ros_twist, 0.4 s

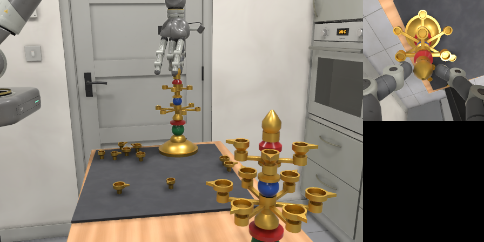R 654 144 317, 0 0 -100, -33 -94 0, 35, tips 0 -30 176, 30 114 166, 0 28 178, -30 113 165. Base. Camera 616 -1077 438, 4 97 -25, 100 -5 -2

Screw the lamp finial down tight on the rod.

twist: {linear: {x: 0.001, y: -0.001, z: -0.002}, angular: {x: 0.01, y: 0.00, z: 1.95}}
gripper: {position: 0.036}
thumb: {thumb_x: 0.000, thumb_y: 0.000, thumb_z: 0.000}
index: {index_x: 0.000, index_y: 0.015, index_z: -0.011}
middle: {middle_x: 0.000, middle_y: 0.000, middle_z: 0.000}
ring: {ring_x: 0.000, ring_y: 0.021, ring_z: -0.015}
cmd_vel: {linear: {x: 0.000, y: 0.000}, angular: {z: 0.000}}
